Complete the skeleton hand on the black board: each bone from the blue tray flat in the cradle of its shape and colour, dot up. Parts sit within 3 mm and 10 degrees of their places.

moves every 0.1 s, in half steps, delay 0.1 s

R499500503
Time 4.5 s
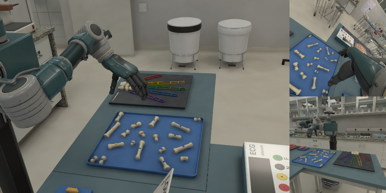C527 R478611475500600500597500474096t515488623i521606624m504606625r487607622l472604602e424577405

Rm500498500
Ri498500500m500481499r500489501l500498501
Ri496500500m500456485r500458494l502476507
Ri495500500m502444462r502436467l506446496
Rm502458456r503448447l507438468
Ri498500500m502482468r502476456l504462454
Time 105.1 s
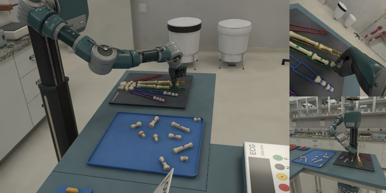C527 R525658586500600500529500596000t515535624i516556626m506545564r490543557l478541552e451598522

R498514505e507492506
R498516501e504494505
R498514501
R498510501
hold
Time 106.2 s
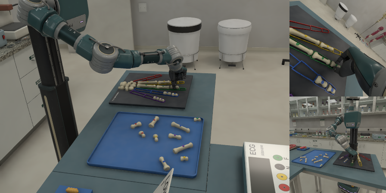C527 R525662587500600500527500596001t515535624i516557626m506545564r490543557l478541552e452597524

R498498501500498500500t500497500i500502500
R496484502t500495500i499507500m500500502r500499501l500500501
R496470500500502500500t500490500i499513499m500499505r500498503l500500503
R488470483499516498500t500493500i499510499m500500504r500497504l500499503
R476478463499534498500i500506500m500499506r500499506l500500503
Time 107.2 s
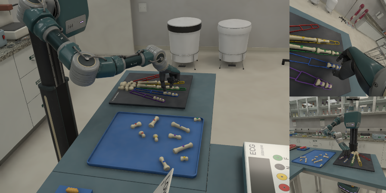C527 R514656568500600500572500570018t515524624i515570626m507543573r490540565l478540557e434600500

R435498391500600500500
R435500391498600501500
R435502391498600501500l501499502
R434504390499600503500
R434506390499598503500l501499501e439516497
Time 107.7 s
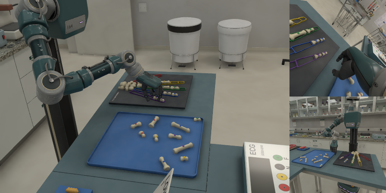C527 R496655540501600501599499489018t515524624i515570625m507543574r490540566l478540559e405611491

R436510393497596503500e452512500
R442512401497590503500e460512505
R452516423499570503500e473512508
R465518448499550503500
R482520475499526503500
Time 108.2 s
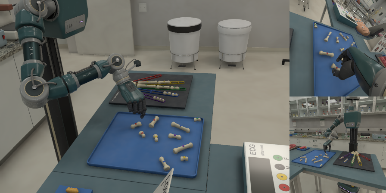C527 R480657514501600501562500421018t515524624i515570625m507543574r490540566l479539560e392614491

R495520494499510503500
R499514503
hold
hold
hold
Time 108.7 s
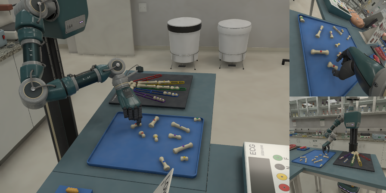C527 R478661510500600500552500415018t515524624i515570625m507543574r490540566l479539560e391616492

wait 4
R502512504t500504500i500495500
R503526505
R502526504i500495500
R499516503t500503500i500495500
R499506503t500503500i500495500
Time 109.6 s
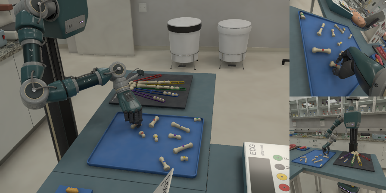C527 R478665510500600500552500415011t515528624i515565626m507543574r490540566l479539560e391617494

Rt500503500i500494500
Rt500503500i501494500
Rt500503500
Rt500504501
Rt500504500
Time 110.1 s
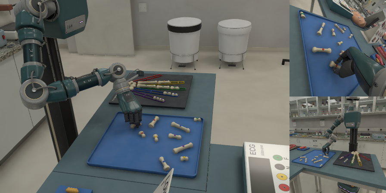C527 R478665510500600500552500415004t515532624i516557626m507543574r490540566l479539560e391617494

Rt500501499i500497499
Rt500505498i501492497m500500499r500500499l500500499
Rt501508497i502489496m500500497r500500497l500500497
R499496503l501500497
R499482503i501492497m500500497r500500497
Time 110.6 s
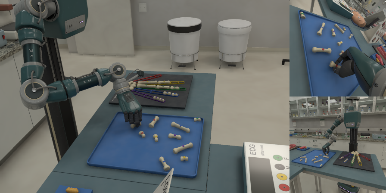C527 R478665510500600500552500415002t515533624i517555625m507544573r490540565l479539558e391617494

R500468504500498500500m500500497r500500497l501501498
R503464521500484500500m500500497l500500498
R506468546498466501500m500500497r500500497l500500498e507486486
R510472579500442500500m500500497r500500497l500500498e510484484
R513476604500422500500e513482485
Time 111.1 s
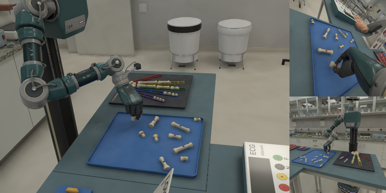C527 R479658516500600500565500424001t515533624i516555625m507544567r490540560l479540555e392616492

R514484621500410500500m500500497r500501497l500501498e519484489
R515488629501404497500e530484493
R516494631502402499500e540486495
R516496631502402499500m500501498r499501499l500501499e553484500
R518498630502402499500e569480506
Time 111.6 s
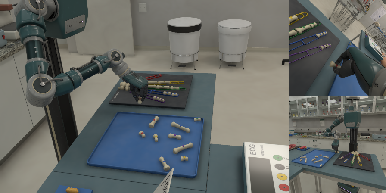C527 R483655544500600499599500487001t515533624i516555625m507544564r490541557l479541552e399612490

R518500630502402499500e583476513
R516500631502402499500r500502499e596470522
R516498631503402501500
R518498630503402501500
R518498630502402499500
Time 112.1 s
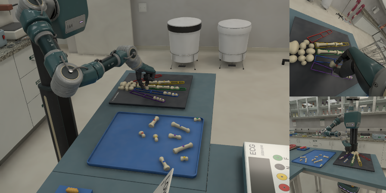C527 R489655580500600499567501574002t515533624i516555625m507545563r490543556l478541551e422605495

R518500630504402498500
R518500630503402501500
R516502627503406501500
R515502619502412499500
R510502590502432499500
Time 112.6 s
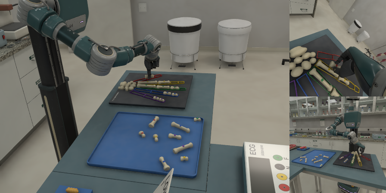C527 R494656609500600499496501600002t515533624i516555625m507545563r490543556l478541551e450598521

R506502561502454499500
R502510528502478499500
R498514510
R497510499
R497504499499500498500
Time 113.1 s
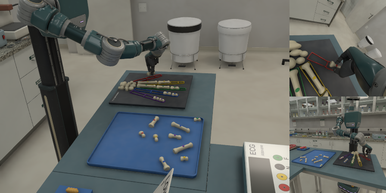C527 R496658624500600501461499592002t515533624i516555625m507545563r490543556l478541551e456597542

hold
hold
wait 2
R497498499
R497498497
hold
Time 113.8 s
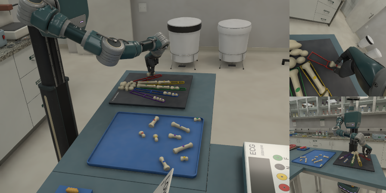C527 R496658623500600500461500592002t515533624i516555625m507545563r490543556l478541551e456597542

hold
hold
R497504503500498500500
R495510504500496500500
R495516504
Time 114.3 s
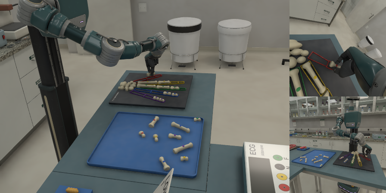C527 R496659623500600500460500592002t515533624i516555625m507545563r490543556l478541551e456597542

R496516502
R498514501
R497508499
R497504499
hold
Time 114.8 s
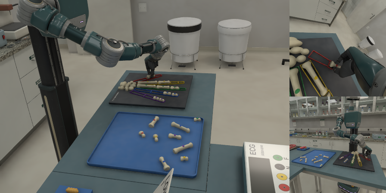C527 R495662624500600500459500591002t515533624i516555625m507545563r490543556l478541551e455599544

hold
Rt500505499i500496499
Rt500501500i500499500
Rt500499500i500501500
R498502501t500499500i500502500
Rt500498500i499503500
R498498501t500498500i499504500
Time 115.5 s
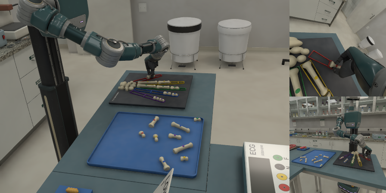C527 R495662623500600500459500591004t515531624i516555625m507545563r490543556l478541551e455599544

R498484501t501491499i499514500m500499504r500498504l500499502
R498466501t500491500i499518500r500499503l501497503
R498440501t500494500i499512500m499499508r500498507l501498505
R497424499t500499500i500504500m499499507
R497432499t500501500m500500506r500500504e517468484
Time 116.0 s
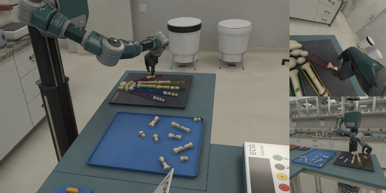C527 R495656624500600500459500591021t515522624i515572625m507544567r490541560l479539555e456597542

R497450499m500500502r500500502l500500502
R498474501m500501502r500500502
Rl500500502
Rr500500502
Rm500500501l500500501
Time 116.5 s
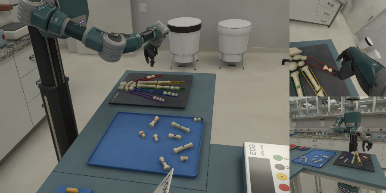C527 R495645624500600500459500591020t515523624i515572625m506544574r490541565l478539558e459592539

B501499501
B507495510
B518487526
B531478544
B541472557
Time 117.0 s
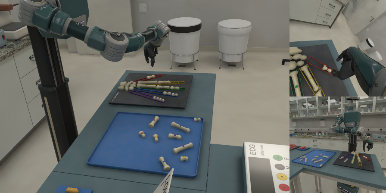C527 R496645624500600500455500589020t515523624i515572625m506543574r490541566l478539559e462592538

B546470563
B544471560
B536475551
B525483535
B511493517
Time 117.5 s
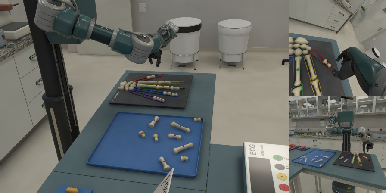C527 R502645622500600501438500578020t515523624i515572625m506543574r490541566l478539559e485592532

hold
hold
hold
hold
hold
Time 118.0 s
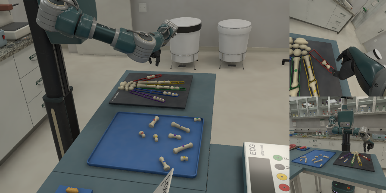C527 R501645623501600500437500577020t515523624i515572625m506543574r490541566l478539559e488592532

hold
hold
hold
R502502479500508500500t500502500i500497500
R509504452500518500500
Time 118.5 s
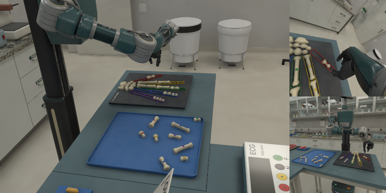C527 R501645623500600500437500578020t515523624i515572625m506543574r490541566l478539559e488592532

R517510413500530500500t499500500i500501500
R521512387500538500500t500504500i500497500m500500499r500500499
R522514371500544500500t500501500i499500500m500500501r500499500e476506357
R523512368500548500500t500502500i500499500m500500499
R524514366498548501500t500506499i500494499m500500498r500500498l501500499
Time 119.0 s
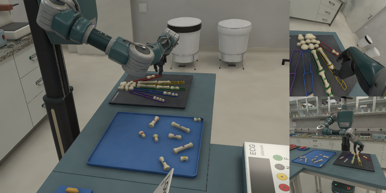C527 R506647600500600500460500592015t515526624i515569625m506543574r490541566l478539559e485595506

R525514367498548501500t500501500i500499500m500501500r499500500l501500500
R525516367500548500500t500504499i500496499m500500499r500500499l501500499
R526516369500548500500t500496501i500502501m500500502r500500501l500500501
R526516369498548501500e430484405
R526516369498548501500r500500501e428480416
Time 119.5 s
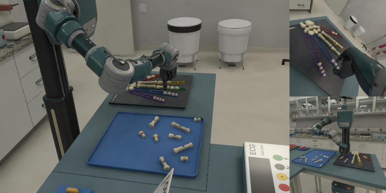C527 R513652562500600500507500600012t515528624i515567625m506543573r490540565l479539559e469594474

R528514368500548500500t500498500e426480426
R526514369500548500500
R526510369498548501500
R526506369498548501500
R526508374498546501500
